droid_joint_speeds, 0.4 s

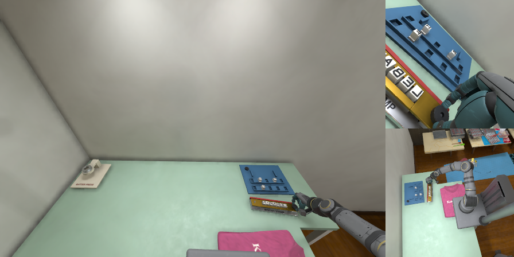R joints 99 62 51 100 -35 17 -35, 386 -353 846, 0 0 -100, 99 -12 0, 12, tips 11 20 105, 16 52 106, 6 38 58. Torso joints 587. Base. Camera 27 160 1576, 81 3 -58, 3 -100 0

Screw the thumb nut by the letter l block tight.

[0.00, 0.00, 0.00, 0.00, 0.00, 0.00, 0.00, 0.76, -0.011, -0.044, 0.006, -0.004, 0.043, 0.009, 0.000, 0.000, 0.000, 0.000, 0.000, 0.000, 0.000]
